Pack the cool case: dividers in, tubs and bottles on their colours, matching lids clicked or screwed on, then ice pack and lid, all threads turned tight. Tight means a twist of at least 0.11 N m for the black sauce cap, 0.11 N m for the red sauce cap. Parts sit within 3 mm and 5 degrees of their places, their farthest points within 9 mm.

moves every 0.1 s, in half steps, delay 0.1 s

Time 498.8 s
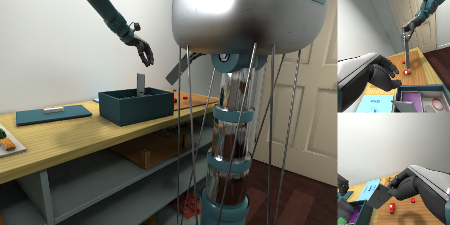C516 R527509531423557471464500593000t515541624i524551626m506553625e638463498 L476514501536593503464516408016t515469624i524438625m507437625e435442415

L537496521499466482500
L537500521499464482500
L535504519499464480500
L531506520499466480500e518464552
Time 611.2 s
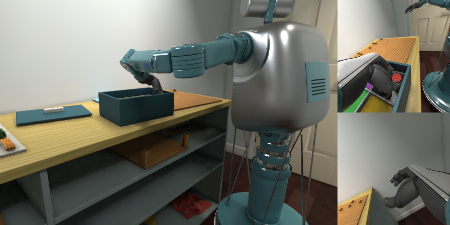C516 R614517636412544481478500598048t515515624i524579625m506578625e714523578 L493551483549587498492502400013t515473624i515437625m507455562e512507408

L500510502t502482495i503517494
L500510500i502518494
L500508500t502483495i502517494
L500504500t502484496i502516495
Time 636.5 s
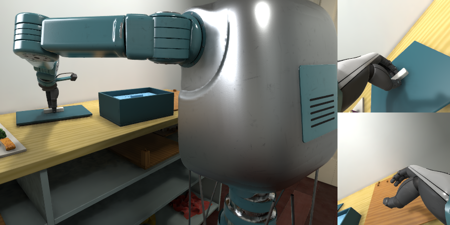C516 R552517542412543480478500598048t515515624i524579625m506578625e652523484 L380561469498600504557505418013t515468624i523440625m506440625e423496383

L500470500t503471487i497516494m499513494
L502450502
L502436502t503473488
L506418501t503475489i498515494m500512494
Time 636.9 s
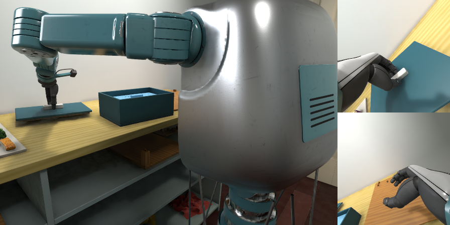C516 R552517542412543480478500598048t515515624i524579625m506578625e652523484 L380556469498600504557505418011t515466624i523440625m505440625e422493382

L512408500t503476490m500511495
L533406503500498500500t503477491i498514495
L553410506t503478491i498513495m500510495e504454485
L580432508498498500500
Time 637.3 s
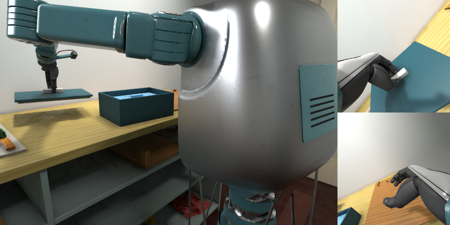C516 R552517542412543480478500598048t515515624i524579625m506578625e652523484 L382541469497600504557505418011t515466624i523440625m506440625e423487379

L600456509498496500500t502479492
L613476511500496500500
L615486513500496500500
L615492513500496500500e504482514
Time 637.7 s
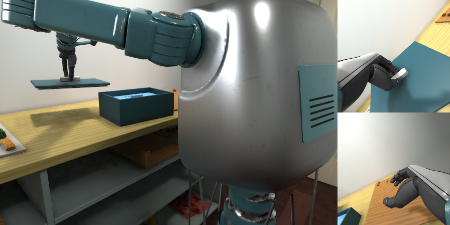C516 R552517542412543480478500598048t515515624i524579625m506578625e652523484 L402528471497600504559505419011t515466624i523440625m506440625e423480376

L615494513500496498500e508478523
L617492511500496498500e509476531
L615492511500496498500e512474541
L611494512500496500500e516474550
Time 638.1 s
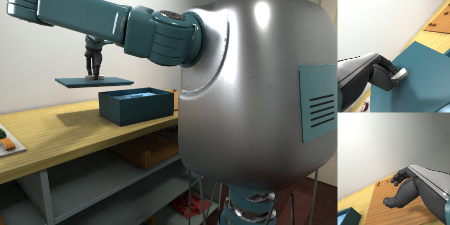C516 R552517542412544480478500598048t515515624i524579625m506578625e652523484 L427527473497600504561505421011t515467624i523441625m506440625e425476381

L607496512e518476556
L598496510500498498500e520476552
L588498509500496498500
L574502507
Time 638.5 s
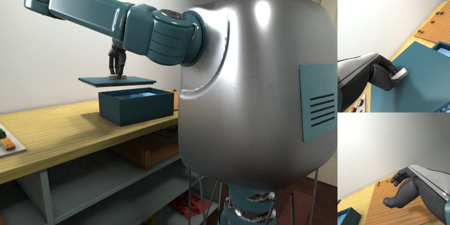C516 R552517542412544480478500598048t515515624i524579625m506578625e652523484 L449526476496600504563505423011t515467624i523441625m506440625e428471391

L564506507
L551514504
L537518505500498500500
L523518503
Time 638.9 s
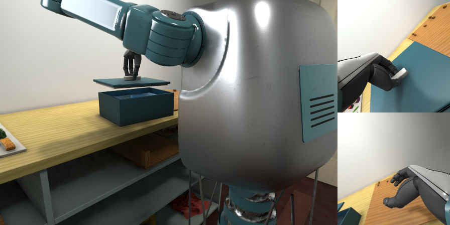C516 R552517542412544480478500598048t515515624i524579625m506578625e652523484 L463527477497600504564505423011t515467624i523441625m506440625e433469401

L510514500
L504508499
hold
hold
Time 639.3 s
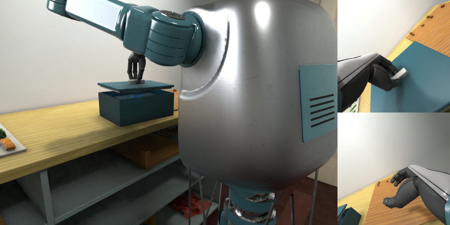C516 R552517542412544480478500598048t515515624i524579625m506578625e652523484 L466531477496600504565505424011t515467624i523441625m506440625e434470404

hold
L498504500493500497500
L498512500489500496500
L500514500491500495500
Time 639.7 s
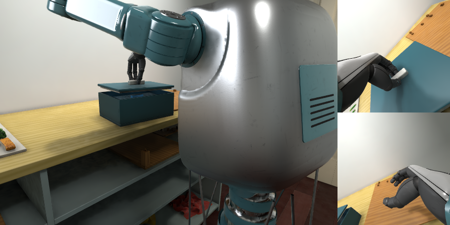C516 R552517542412544480478500598048t515515624i524579625m506578625e652523484 L466532477498600501565502424011t515467624i523441625m506440625e434471404

L500512500m499509496
L498508502e501500504
L499506504e505496505
L501504504502500502500
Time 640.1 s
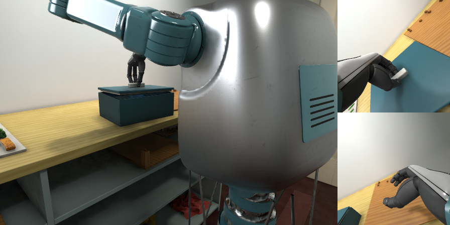C516 R552517542412544480478500598048t515515624i524579625m506578625e652523484 L466534477499600498565499424011t515467624i523440625m506440625e434472405

L503504504504500501500
L502506500506500501500
L500508498506500501500
L499510496506500501500
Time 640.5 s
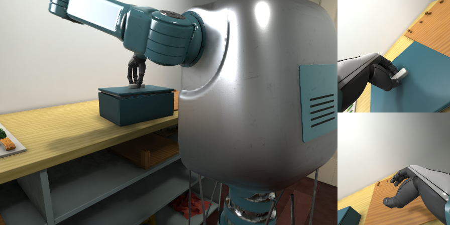C516 R552517542412543480478500598048t515515624i524579625m506578625e652523484 L466536478498600501565502424011t515467624i523440625m505440625e434472406

L499512496506500499500
L499516496
L500518498500500500500t503477491
L500518500
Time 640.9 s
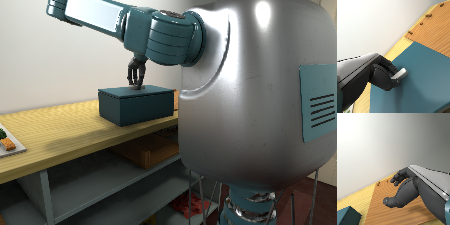C516 R552517542412543480478500598048t515515624i524579625m506578625e652523484 L466537478499600505565505424011t515466624i523441625m505440624e433473404

L500516500t503476490i498513495m500510496
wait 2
L500520498t503474489i498514494
L500526498m500511495
L500528498t503473488m500512494
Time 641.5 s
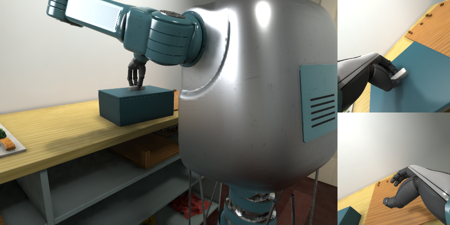C516 R552517542412543480478500598048t515515624i524579625m506578625e652523484 L466538478498600506565506424011t515466623i524441625m506440624e433474405

Lt504472488i497515495m499513494
L500528500t504470487i497516494
Lt504468485i497517493m499514493
hold
Lt504470486
Li497516494m499513494
L500520500t504471487
L500508498
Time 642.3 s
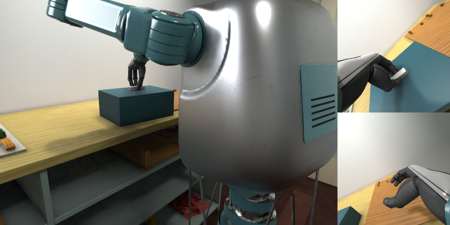C516 R552517542412543480478500598048t515515624i524579625m506578625e652523484 L466538478498600506565506424010t515466623i524441625m507441624e433474405

L500502500t502485495i498508497m499507497
L500500500t499500500i500501500m500501500
Lt500501500i500499500m500499500
L500500500t500501500i500498500m500499500
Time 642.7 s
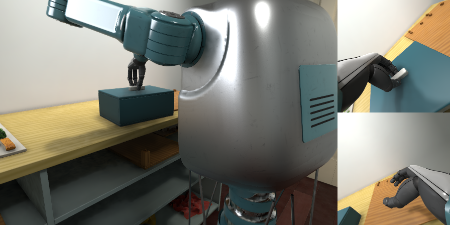C516 R552517542412543480478500598048t515515624i524579625m506578625e652523484 L466538478498600505565505424012t515467623i524441625m507440624e433474405

L502496500t500501499m500498499
L500490500t500502500i500498500m500497500
L500466500t500508500i500491500m500490500e503478493
L500430500t500513501i500486500m500486501e508460485
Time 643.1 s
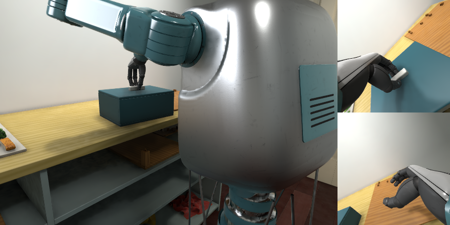C516 R552517542412543480478500598048t515515624i524579625m506578625e652523484 L466537477498600505565505424017t515470623i524438625m507437624e433474405

L500402500t500516501i500483500m500484501e511448478
L500396500m499489501
L500418500t500507500
L500458500
